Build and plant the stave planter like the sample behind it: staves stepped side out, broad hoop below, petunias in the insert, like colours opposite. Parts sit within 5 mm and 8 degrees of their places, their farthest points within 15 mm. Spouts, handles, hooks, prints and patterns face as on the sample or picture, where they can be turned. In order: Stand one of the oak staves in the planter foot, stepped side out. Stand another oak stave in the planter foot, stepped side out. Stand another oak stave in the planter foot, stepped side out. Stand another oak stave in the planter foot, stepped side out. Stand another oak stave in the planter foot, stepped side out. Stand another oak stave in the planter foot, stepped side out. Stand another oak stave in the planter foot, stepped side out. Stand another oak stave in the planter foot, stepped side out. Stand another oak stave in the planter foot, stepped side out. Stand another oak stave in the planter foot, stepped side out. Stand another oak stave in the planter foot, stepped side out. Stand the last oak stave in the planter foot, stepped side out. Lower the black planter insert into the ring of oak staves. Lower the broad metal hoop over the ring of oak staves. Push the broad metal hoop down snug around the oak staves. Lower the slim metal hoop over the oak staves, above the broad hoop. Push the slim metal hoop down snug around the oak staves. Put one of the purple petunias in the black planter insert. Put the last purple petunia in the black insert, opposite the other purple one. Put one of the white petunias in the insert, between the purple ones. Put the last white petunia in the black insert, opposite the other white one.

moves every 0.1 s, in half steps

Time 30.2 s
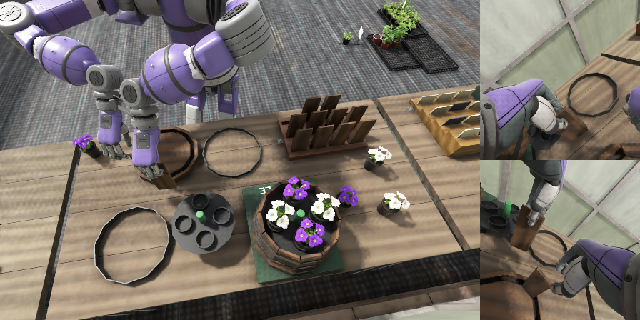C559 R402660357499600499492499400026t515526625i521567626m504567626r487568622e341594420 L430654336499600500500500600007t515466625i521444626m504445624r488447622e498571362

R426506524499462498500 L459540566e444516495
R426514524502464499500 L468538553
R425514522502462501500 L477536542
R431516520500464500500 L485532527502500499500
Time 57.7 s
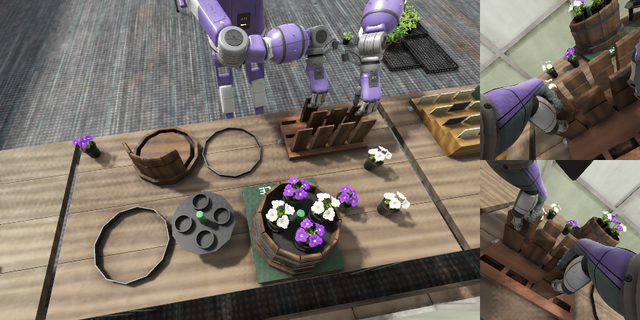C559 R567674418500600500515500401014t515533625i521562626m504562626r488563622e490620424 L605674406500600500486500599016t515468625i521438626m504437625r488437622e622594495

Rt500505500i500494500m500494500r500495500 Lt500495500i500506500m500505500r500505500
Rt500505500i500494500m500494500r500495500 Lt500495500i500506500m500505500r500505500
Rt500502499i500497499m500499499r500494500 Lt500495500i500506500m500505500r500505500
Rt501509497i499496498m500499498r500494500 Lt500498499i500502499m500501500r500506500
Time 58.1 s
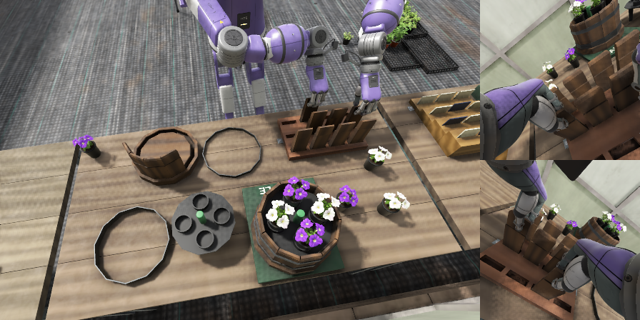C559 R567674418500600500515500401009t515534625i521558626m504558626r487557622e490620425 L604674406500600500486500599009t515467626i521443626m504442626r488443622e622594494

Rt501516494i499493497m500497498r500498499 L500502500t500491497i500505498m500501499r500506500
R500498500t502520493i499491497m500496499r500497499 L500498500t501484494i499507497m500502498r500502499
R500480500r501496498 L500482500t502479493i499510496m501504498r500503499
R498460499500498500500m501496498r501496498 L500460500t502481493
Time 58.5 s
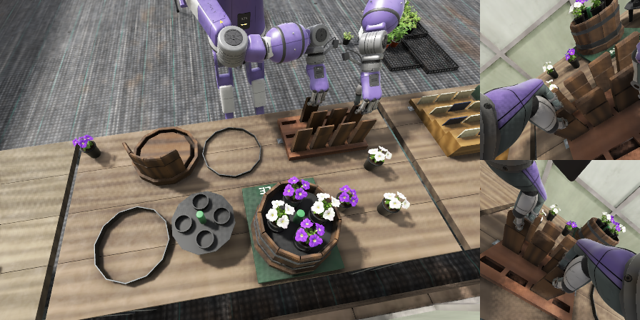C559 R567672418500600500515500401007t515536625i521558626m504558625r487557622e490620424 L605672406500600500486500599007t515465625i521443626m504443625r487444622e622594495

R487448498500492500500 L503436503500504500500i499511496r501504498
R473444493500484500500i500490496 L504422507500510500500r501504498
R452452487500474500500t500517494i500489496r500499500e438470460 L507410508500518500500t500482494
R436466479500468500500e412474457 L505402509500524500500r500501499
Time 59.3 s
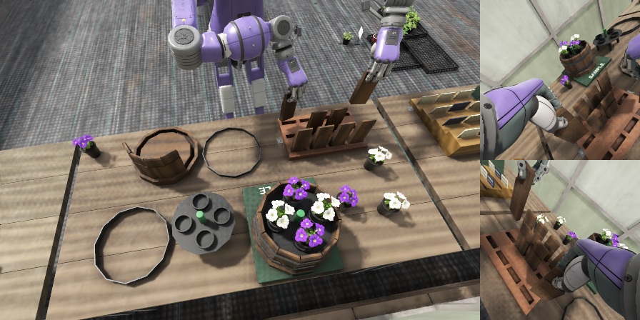C559 R541659410500600500554500416007t516536625i521558626m504558625r487556622e457611411 L599635408500600500519500598007t516464625i520442626m505443625r487445621e623587504

R404502472501466502500e370488503 L418450489500536500500
R404506472502466499500e369486515 L408468483500534500500
R404506472502466499500e374484524 L405484480500532500500
R407504473500466500500e385478534 L402490477501532502500e483474440
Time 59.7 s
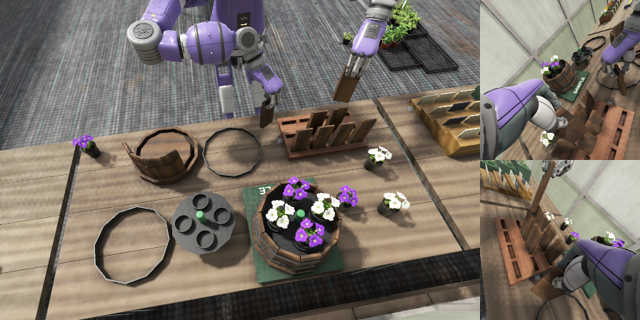C559 R520660404500600500574500432007t516536625i521558626m504558625r487556622e429608414 L579629404500600500543500590007t516464625i520442626m505443625r487445621e621581495

R414502475500466500500 L402500477501532502500e479478435
R422496477500468500500 L405500474500532500500e474480431
R443500483501476502500 L407506475500532500500e472488431
R465498487500486500500 L414502477498530501500e471494438
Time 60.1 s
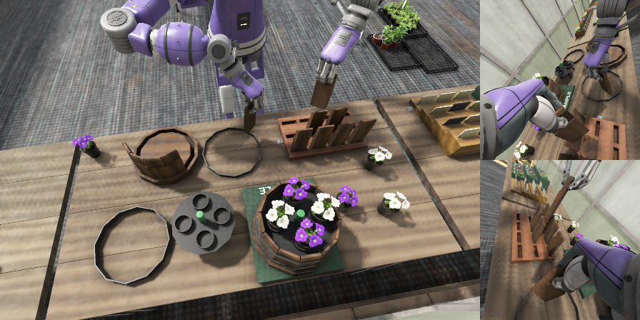C559 R505660400501600500586500449007t516536625i521558626m504558625r487556622e410603422 L558629399500600500564500577007t516464625i520442626m505443625r487445621e616577480

R484500494500494500500 L435506484501522502500e475496451
L462504490501512502500
R500498500t499517493m500497499r501497499 L482502497t499483493i500513495
hold
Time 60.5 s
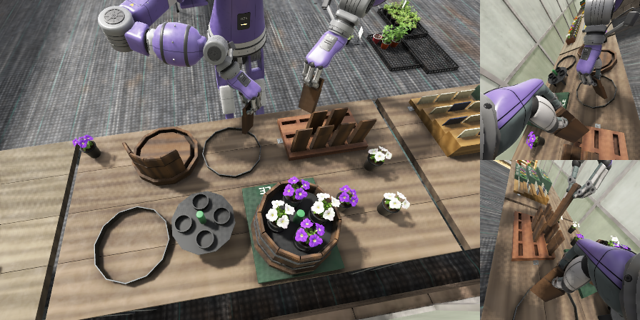C559 R503660400501600500587500450007t516536624i521558626m504558625r488556622e408603424 L550630397500600500570500571007t516464624i520442626m505443625r487445621e612576473

hold
hold
B501499499
B505496490
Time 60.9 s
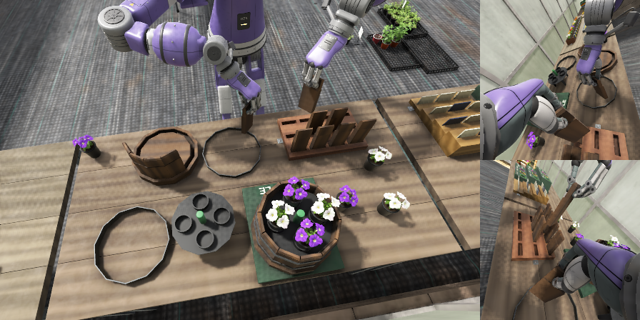C559 R503660399500600500587500450007t516536624i521558626m504558625r488556622e408602423 L550630397500600500570500571007t515464624i521442626m505443625r487444621e612576472

R500500500 B513489474
B522481457
B529475445
B532472438
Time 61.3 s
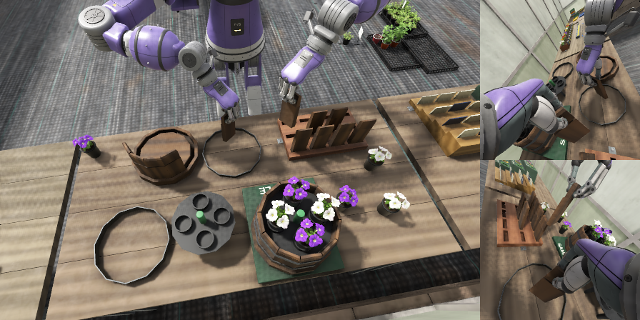C559 R482660388500600500579500438007t516536624i521558626m504558625r488556622e394602425 L528630379500600500579500561007t515464624i521442626m505443625r487444621e602576449

B531472439
B527476446
B520482460
B512490476
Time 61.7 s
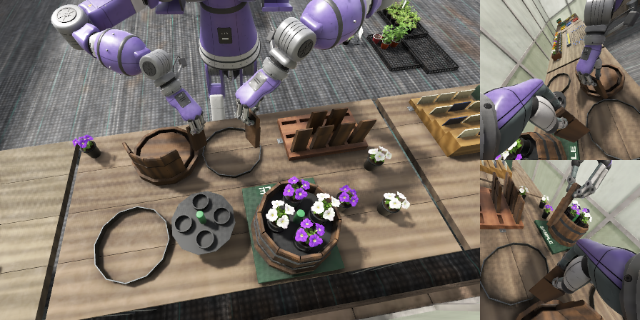C559 R457660378501600500569499428007t516536624i521558626m504558625r488556622e374603429 L500630362500600501588500548007t515464624i521442626m505443625r487444621e583576419

hold
Rt499517494r500496498
hold
hold
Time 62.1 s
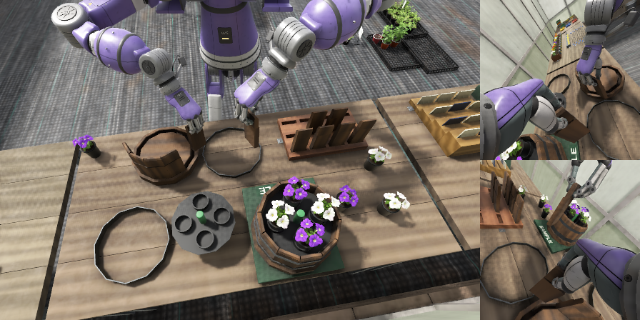C559 R457660379500600500569500427007t516536624i521558626m504558625r488555621e373603429 L501629363500600500588500548007t515464624i521442626m505443625r487444621e582576417

hold
hold
hold
hold
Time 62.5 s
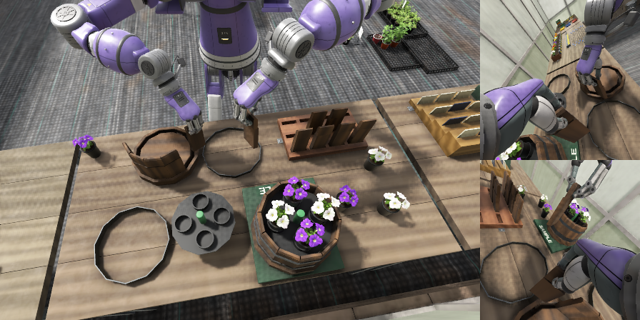C559 R457660379500600500569500427007t516536624i521558626m504558625r488555621e373603429 L501630363500600500588500548007t515464624i521442626m505443625r487444621e582576417

hold
hold
R488500501500492500500t498517494m500498500 L486508502500508500500
R476498503500484500500 L470518505500516500500
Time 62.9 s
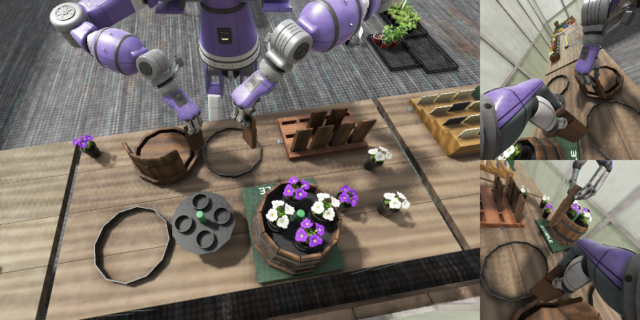C559 R455660379500600500571500430007t515536624i521558626m504558625r488556621e372602430 L499631363500600500590500545007t515464624i521442626m505443625r487444621e581577417

R459498502500476500500 L452530508500524500500
R444500500500468500500 L438536510498532501500
R432502497499466498500 L432540509499534502500
R426502497499464498500 L430540510499534502500e447524459
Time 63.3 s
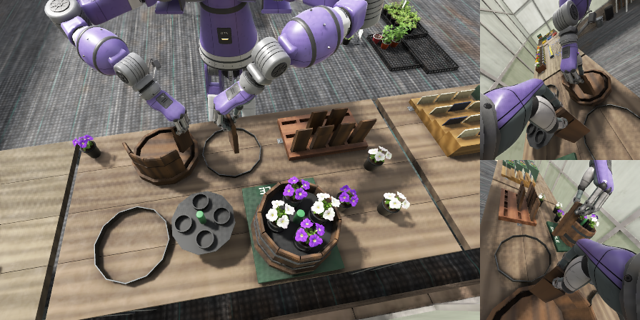C559 R443660379501600500586499448007t515536624i521558626m504558626r488556622e367600437 L486639365499600500597501523007t515464624i521442626m505443625r487444621e573582409

R420504498498464499500 L428540511500534500500e443524460
R416504499498464499500 L428538511498534501500e439530462
R413506502500464500500 L428540511499534502500e436536465
R409504503500464500500 L428538511499536502500e430536468
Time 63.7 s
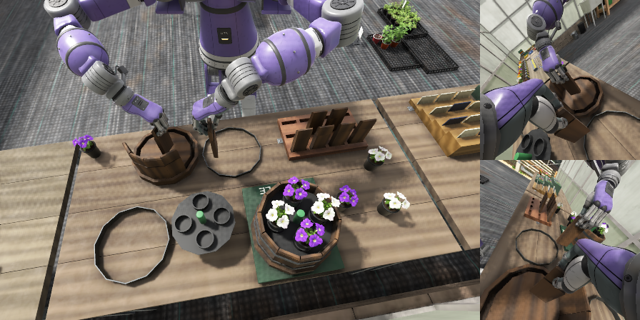C559 R424661379502600499596498473007t515536624i521558626m504558626r488556622e363601445 L470647367498600500600502497007t515464624i521442626m505443625r487444621e560588401

R408506506500464500500 L428540511501534502500e428540473
R407508508500464500500 L430542510500534500500e424542476
R406506507499464498500 L434542509498534501500e424540483
R410512507500466500500 L440544509499534502500e423542487
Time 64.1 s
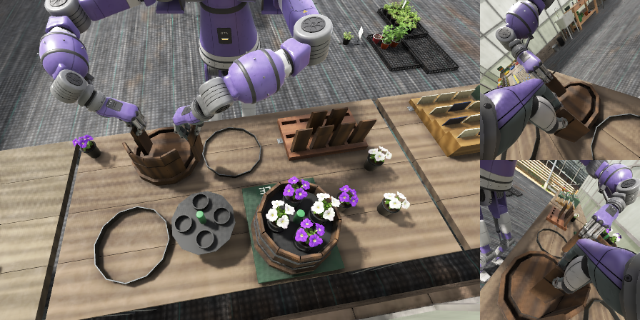C559 R404663381504600500600496498007t515536624i521558626m504558626r488556622e361602447 L455657370498600500596502471007t515464624i521442626m505443625r487444621e543597396

R427512500500468500500 L450540508499532502500e431538493
R438514495500472500500 L460542507500530500500e435536498
R456512492500480500500 L472532504500522500500e450526500
R471510494501486502500 L484518501499514502500e470514503
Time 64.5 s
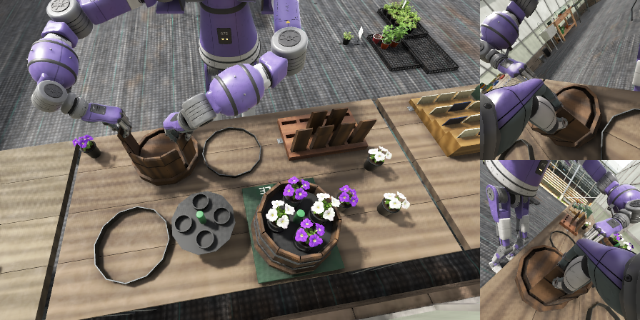C559 R392665380505600501598495517007t515536624i521558626m504558626r488556622e364603443 L447665371497600501588503452007t515464624i521442626m505443625r487444621e529604395

R487506500501492502500 L494508502
L498500501500502500500
L501502502
Lt499483495i500512496m499503499
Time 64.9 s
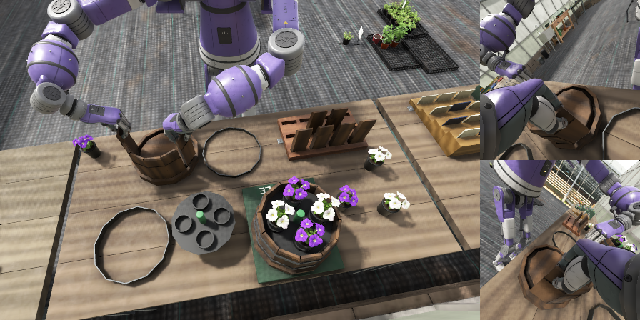C559 R391666380504600501598496519007t515536624i521558626m504558626r488556622e364603442 L446666371497600501587503451007t515464624i521442626m505443625r487444621e527605395

hold
hold
hold
hold
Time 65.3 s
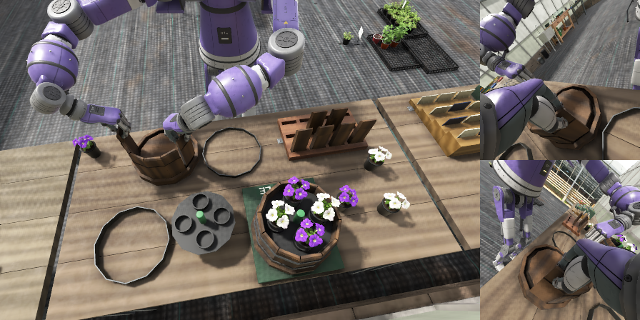C559 R391666380504600501598496519007t515536624i521558626m504558626r488556622e364603442 L447666371497600501587503451007t515465625i522443626m503443625r487444622e527605395

R507504494499498502500 L491504496
R513512488499496502500 L484510494498498499500
R512520490 L488520495
R503524497 L497526497
